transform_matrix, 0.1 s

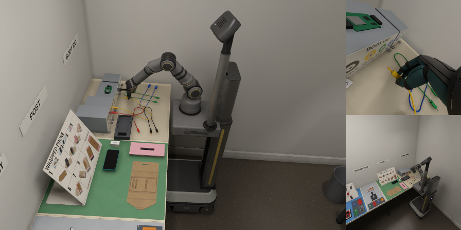R 481 -136 58, 12 0 -99, -2 -100 0, 6, tips 12 28 104, 20 48 105, 5 45 105. Base. Camera 264 1514 1314, -5 -76 -65, -100 0 8
matrix: 0.993 -0.016 0.120 0.481 -0.015 -1.000 -0.005 -0.136 0.120 0.003 -0.993 0.058; gripper: 0.006; thumb: 0.012 0.028 0.104; index: 0.020 0.048 0.105; middle: 0.005 0.045 0.105
base: 0.000 0.000 0.000

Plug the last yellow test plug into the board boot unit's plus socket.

matrix: 0.992 -0.013 0.123 0.481 -0.013 -1.000 -0.003 -0.136 0.123 0.002 -0.992 0.058; gripper: 0.000; thumb: 0.013 0.040 0.100; index: 0.019 0.042 0.103; middle: 0.005 0.040 0.102
